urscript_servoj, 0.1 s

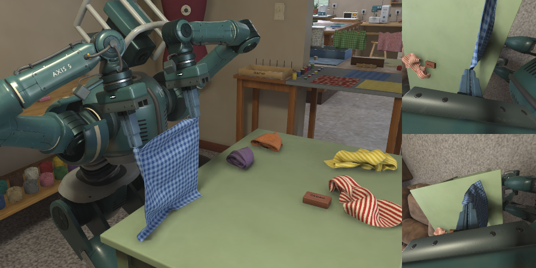R joints 147 67 -97 128 124 -104 -25, 294 -249 1053, 25 2 -97, -97 1 -25, 1. L joints 130 13 -80 106 -60 97 8, 296 -19 1057, 23 0 -97, -97 1 -23, 2. Torso joints 245. Base. Camera 844 -821 1362, -52 78 -35, 84 55 -2
servoj([2.5591, 1.1612, -1.6867, 2.2309, 2.1641, -1.8080, -0.4317]) # right
rq_move(253) # right
servoj([2.2733, 0.2195, -1.3942, 1.8574, -1.0476, 1.6864, 0.1334]) # left
rq_move(251) # left
set_torso([0.245])
set_base([0.000, 0.000, 0.0000])

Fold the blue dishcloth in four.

servoj([2.5155, 1.1566, -1.7120, 2.2247, 2.1141, -1.7763, -0.4526]) # right
rq_move(255) # right
servoj([2.2538, 0.2258, -1.4355, 1.8607, -1.0812, 1.6560, 0.1088]) # left
rq_move(255) # left
set_base([0.000, 0.000, -0.0001])
